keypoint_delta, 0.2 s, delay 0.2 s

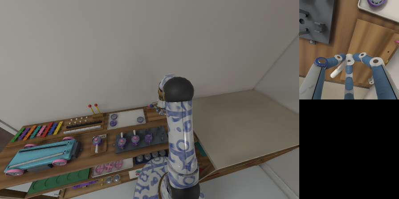R 91 610 534, -1 100 0, 3 0 100, 19, tips 0 -17 147, 16 9 147, -15 9 146. Base. Camera 1486, 0 66 75, 100 0 0

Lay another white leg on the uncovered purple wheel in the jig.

R465492437517500518486500479t500510496i490491495m509494495 B500500500
